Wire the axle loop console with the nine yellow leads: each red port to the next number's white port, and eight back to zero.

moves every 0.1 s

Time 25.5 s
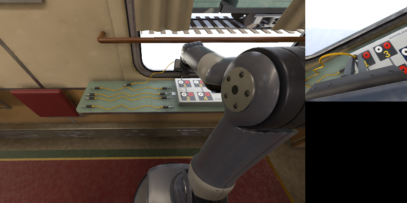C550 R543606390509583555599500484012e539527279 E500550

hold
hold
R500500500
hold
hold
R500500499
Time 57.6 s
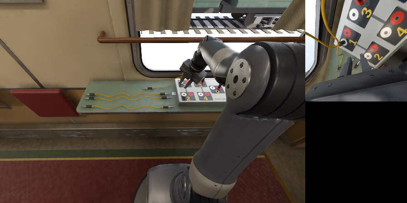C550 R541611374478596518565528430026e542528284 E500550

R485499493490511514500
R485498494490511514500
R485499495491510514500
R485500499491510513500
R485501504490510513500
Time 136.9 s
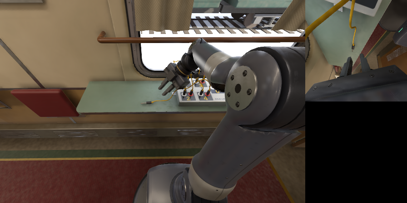C550 R512606356444583495545525414026e540527279 E500550

R503509505489511511500
R503510504488510510500
R503510504488510510500
R502510505489510511500
R502513504489510511500
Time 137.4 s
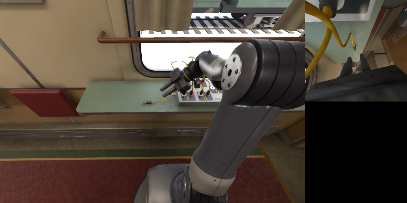C550 R513611358427568491523512403026e544530290 E500550

R502515504489510510500
R502512503491508507500
R502509502494506505500
hold
R500503499
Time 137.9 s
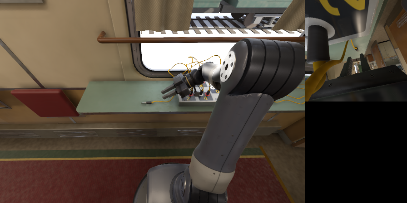C550 R514617360419558493509501400026e547533297 E500550

hold
hold
hold
R491504498499500502500
R481508497499499503500
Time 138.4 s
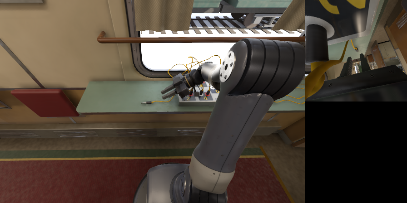C550 R512617360419559493510501400026e546533297 E500550

R471513495
R465516495
R467518495500499502500
R477518497
R488514498500500501500
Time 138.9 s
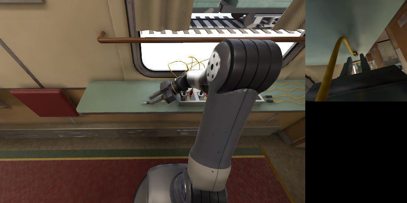C550 R498625358418557491511500401026e541535302 E500550

R495509499
hold
hold
hold
hold
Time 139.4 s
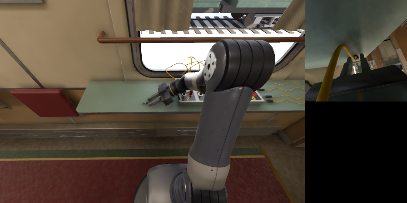C550 R496628358418556491511500401026e541536303 E500550

hold
R500501499500500500474
hold
hold
hold
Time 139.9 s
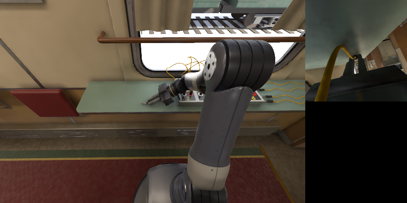C550 R496628358417556490511500401013e541536304 E500550

hold
hold
R500498501501499499500
R500492501503498498500
R500485501506495497500
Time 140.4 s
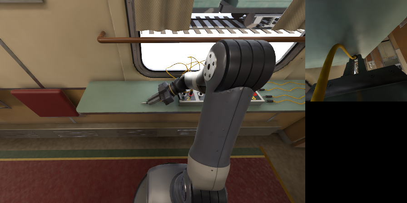C550 R496627358418557490513501401013e541535302 E500550

R502479501509492494500
R504479502511490492500
R506484503512489491500
R507489503512489491500
R508490502513489490500
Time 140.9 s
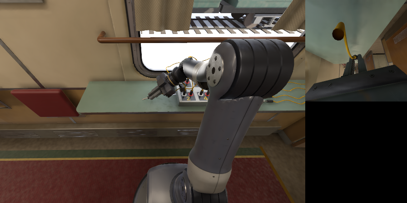C550 R498618359429570489532518407013e539532294 E500550

R507490502513489490500
R507490502513489491500
R507491501512489491500
R507490501512489490500
R506490501512489490500
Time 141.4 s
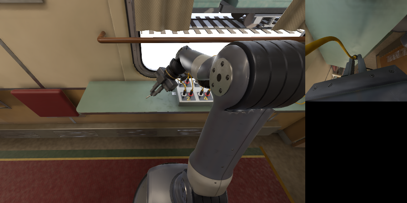C550 R502613361445583494554530421013e538529287 E500550

R506490500513489491500
R506491500513489491500
R506491500512489491500
R506491500512489491500
R506490499513489490500
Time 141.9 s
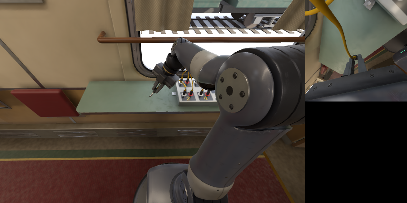C550 R505608361461592505574535443013e537527279 E500550

R506490498513489490500
R506491498512489491500
R508493497512489491500
R513494495513490491500
R518494493513489491500
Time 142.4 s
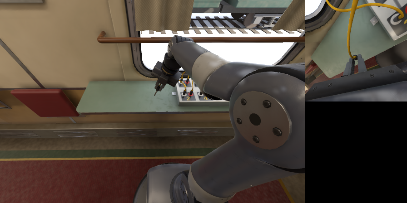C550 R508604360474595519588532466013e538526267 E500550

R522495491512489490500
R525497490512489490500
R526497489512489491500
R528497489512490491500
R533497489512490491500
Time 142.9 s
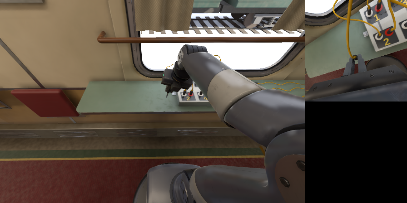C550 R522602354485591538598519494013e540526251 E500550

R540497489511490491500
R547497490510491492500
R551498493509493493500
R554499496506495495500
R555501499504497496500
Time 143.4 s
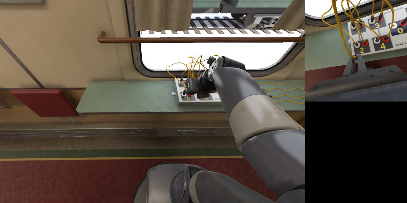C550 R547601350489585551599506511013e534528241 E500550

R555502502502498498500
R555503503501499499500
R554503504501500499500
R554503504501499499500
R555503503501499499500
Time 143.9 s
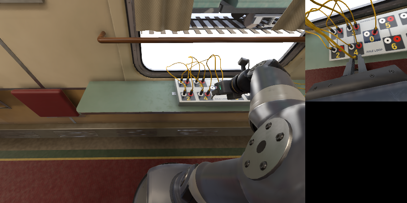C550 R576602351490584554599503514013e535526255 E500550

R553503505501500499500
R551503509501500499500
R545505517501499499500
R535506529
R525506541
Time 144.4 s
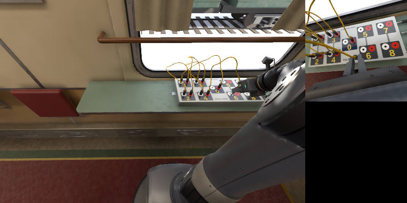C550 R601605358490583555599502516013e550527272 E500550

R514504548
R506503552
R502502553
R500502546
R499501534
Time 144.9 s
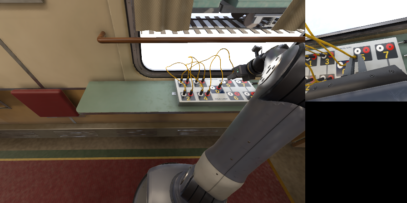C550 R605607385490583554599501516013e561533289 E500550

R500500521
R500499509
hold
hold
hold
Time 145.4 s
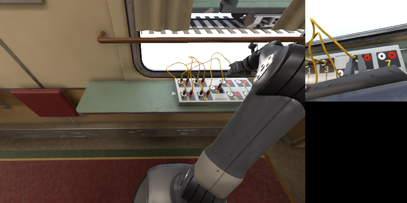C550 R605607391490583555599501516013e563535293 E500550

hold
hold
R500498499501499499500
R500497499501497498500
R500500499
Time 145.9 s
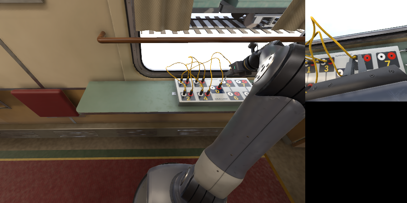C550 R605606391490583555598499518013e562534293 E500550

R500504500500499499500
R500505500500499499500
R499504499
R500502499
hold
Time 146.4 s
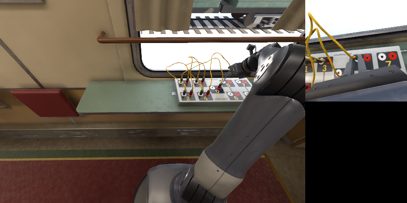C550 R605609391490583555598499519013e563535293 E500550

hold
hold
R500503500
R500506500
R499511499
R499514499
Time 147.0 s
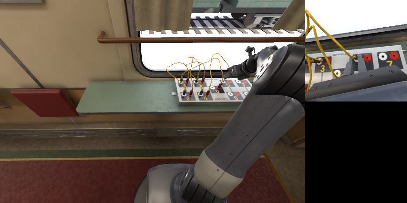C550 R605612391491583555598498519013e563535294 E500550

R500516500
R500515500500501500500
R500515500
R500515499
hold
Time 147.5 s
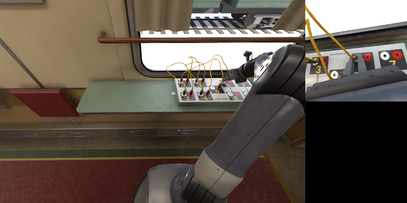C550 R606616391491582557598498518013e564536295 E500550

R500510499
R500499499
R500491499
R500489499
hold
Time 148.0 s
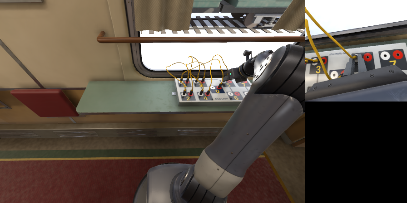C550 R605616390491583554598499518013e564536295 E500550

hold
hold
hold
R500497499
R500502499
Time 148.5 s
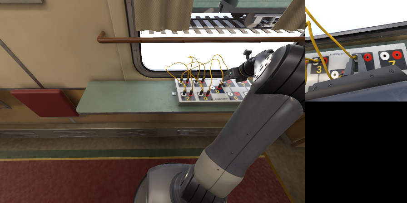C550 R605615391491583555598499518013e564536295 E500550

R500510499
R500517499
R500522499
R500523499
R499518499
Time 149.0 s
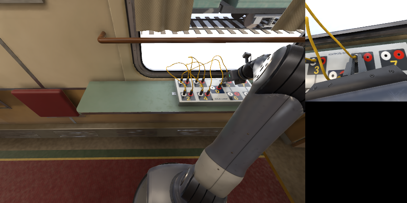C550 R606618391491581558598498518013e565536296 E500550

R499516499
R499508499
R499500499
R500498499
hold
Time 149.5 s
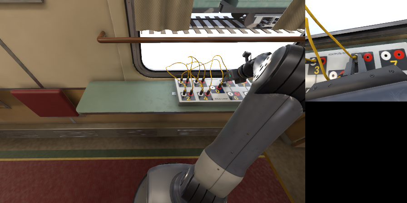C550 R605617391491583556598499518013e564536295 E500550

hold
R500498498500500500510
R500498498500500500508
hold
hold
hold
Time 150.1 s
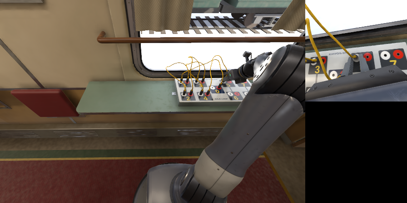C550 R605617390491583556598498518021e564536295 E500550

R500500495
R502500489
R507496479
R513493471500500500505
R521489467
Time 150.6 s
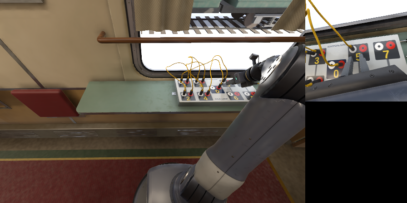C550 R610615381491583556598498518025e563534290 E500550

R526487464
R521484460
R513483456
R505481453
R501481452
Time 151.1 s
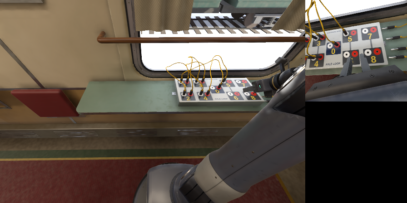C550 R618606358491582556598498518026e560530278 E500550

R500481452
R500483455
R500486464
R500490475
R500496488
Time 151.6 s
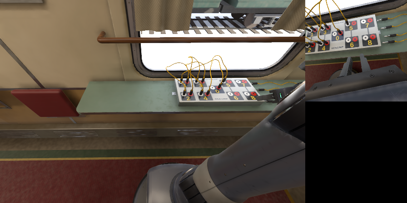C550 R618598339491582556598498518026e552527268 E500550

R500499496
hold
hold
B500498500
B500492500
B500482500
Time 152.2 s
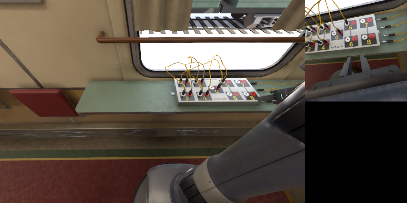C550 R618598338491583555598498518026e551526268 E500550

B500472500
B500464500
B500456501
B500449501
B500442501
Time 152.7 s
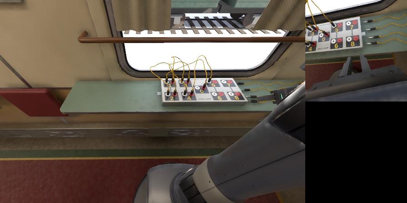C550 R618598338491583555598498518026e548526268 E500550

B500437500
B500435500
B500433500
B500431501
B501430501
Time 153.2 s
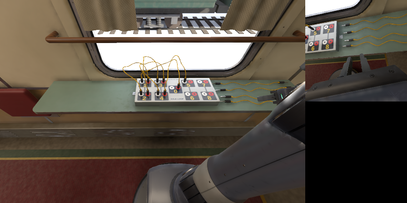C550 R618599338491583555598499518026e547527268 E500550

B501433501
B500436500
B500441500
B500445501
B500452501
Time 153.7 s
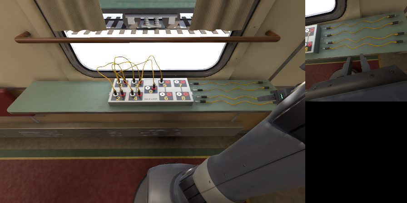C550 R618599338491583555598499518026e548527268 E500550

B500459500
B500467500
B500477500
B500486500
hold
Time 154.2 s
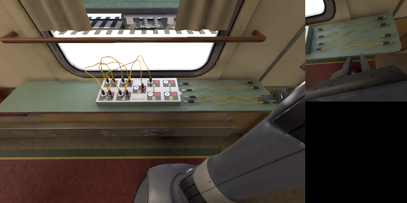C550 R618599338491583555598499518026e551527268 E500550

hold
hold
hold
hold
R498500502499502502500
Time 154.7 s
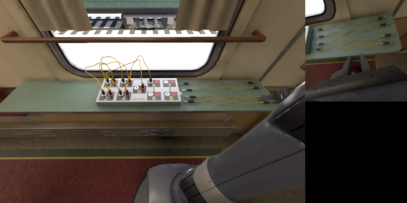C550 R618599338491583555598499518026e551527268 E500550

R495501504497505505500
R492503507495509508500
R490503509493511510500
R489504509492512511500
R488504509492513512500
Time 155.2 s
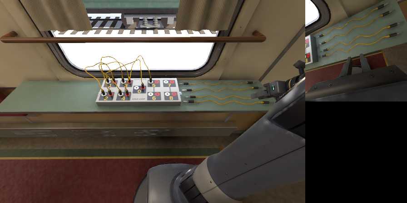C550 R613600343486587548599517499026e552527270 E500550

R488503510493513512500
R488503510493513512500
R488504510492513512500
R488504510492513511500
R488504510492513511500
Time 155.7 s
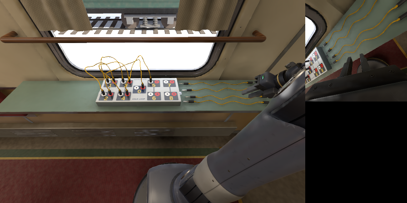C550 R606603348478589539589535471026e555528274 E500550

R488503510492513512500
R488503510493513512500
R488504510493513512500
R488503509493513512500
R489504510492513512500
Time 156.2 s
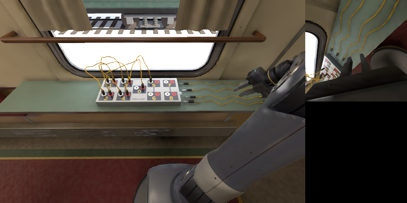C550 R600605354467588533569547445026e559529279 E500550

R489504510492513512500
R489503510493512512500
R488503509493512512500
R488504509492513511500
R488503510492513512500
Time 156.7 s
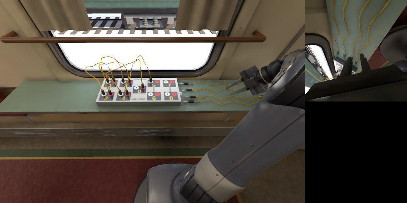C550 R594607359456585530543549424026e562531284 E500550

R488503510493513512500
R488504510493513512500
R488503509492513512500
R488504510492513512500
R487504512493513512500
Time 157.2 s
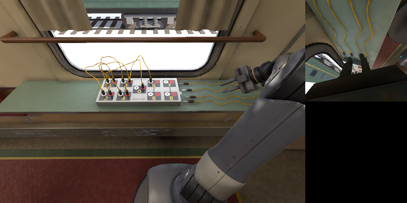C550 R587609365445578530511543410026e565534289 E500550

R486505514493513511500
R485507516492513511500
R483507518492513512500
R482507519493513512500
R482508519493513512500
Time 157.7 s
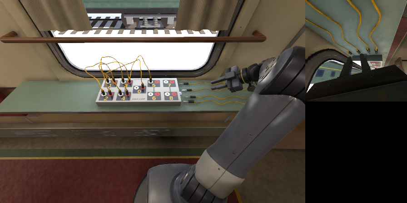C550 R578613374437569535480529406026e566536294 E500550

R482508519493513512500
R482508520492513511500
R482508519492513511500
R482508519493513511500
R483507518494512511500
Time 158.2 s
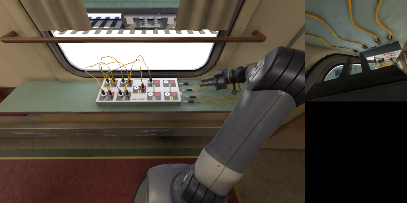C550 R569617385432561541454509412026e567539300 E500550

R487506514495510509500
R491504509496507506500
R496501504498503503500
hold
hold
hold
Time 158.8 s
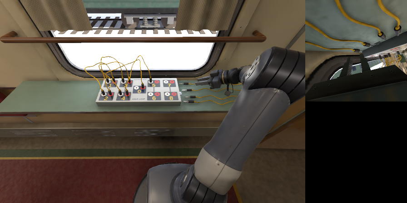C550 R565619389431557544447500415026e566541303 E500550

R495501503500497500500
R490503506500494500500
R484506510500490500500
R480507512500486500500
R479509513500486500500
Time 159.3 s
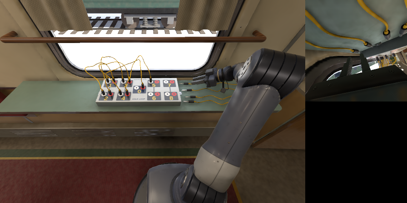C550 R560621392426557536456500410026e567545310 E500550

R481510512500488500500
R485512508500492500500
R489513504500496500500
R494510501
R498506500
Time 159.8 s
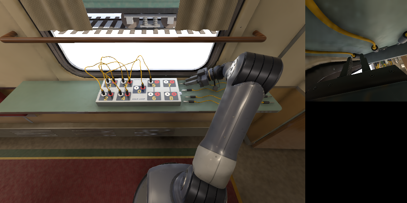C550 R552628397422558523471500404026e566551318 E500550

R500502499
R500500499
R500500499
hold
R500500499501500500474
hold
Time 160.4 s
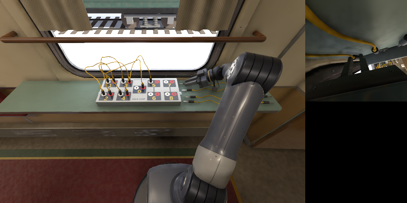C550 R552628397421557524471500404017e566551318 E500550

hold
R500500501500500499500
hold
R500496501502499498500
R501491501505497497500
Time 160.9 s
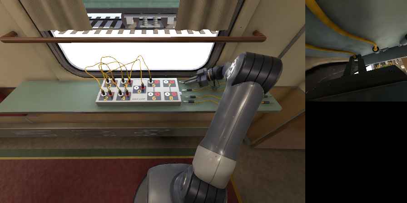C550 R552628397422558524473503404012e566551318 E500550

R501485501510494495500
R500482501513492494500
R499482500515492492500
R498485498515492491500
R498488496515492491500
